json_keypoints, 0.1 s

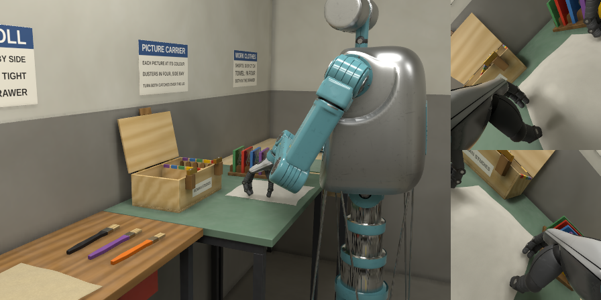R 370 -240 27, 1 0 -100, 100 -3 1, 53, tips 15 13 124, 21 81 125, 4 81 125. L 373 -2 27, 1 0 -100, -100 2 -1, 54, tips 15 -13 124, 21 -81 125, 4 -82 125. Base. Camera -145 1436 465, 41 -89 -18, -91 -42 1
{"right": {"points": [369.2, -239.8, 147.0, 333.8, -238.8, 26.6, 407.0, -240.8, 27.4], "thumb": [15.1, 12.9, 124.1], "index": [20.9, 80.9, 125.5], "middle": [3.9, 81.3, 125.4]}, "left": {"points": [372.9, -2.9, 146.6, 336.6, -1.6, 26.5, 410.4, -3.3, 26.8], "thumb": [15.3, -12.5, 124.5], "index": [20.8, -81.1, 125.3], "middle": [4.0, -81.5, 125.4]}, "base": [0.0, 0.0, 0.000]}

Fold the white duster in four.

{"right": {"points": [368.1, -240.3, 132.0, 332.9, -239.2, 11.6, 406.2, -241.2, 12.5], "thumb": [15.2, 13.1, 124.1], "index": [20.8, 80.6, 125.4], "middle": [3.8, 80.8, 125.3]}, "left": {"points": [372.0, -1.0, 132.6, 335.7, 0.3, 12.4, 409.7, -1.5, 12.9], "thumb": [15.3, -13.1, 124.5], "index": [20.8, -81.3, 125.3], "middle": [4.1, -81.6, 125.4]}, "base": [-0.2, 0.0, 0.000]}
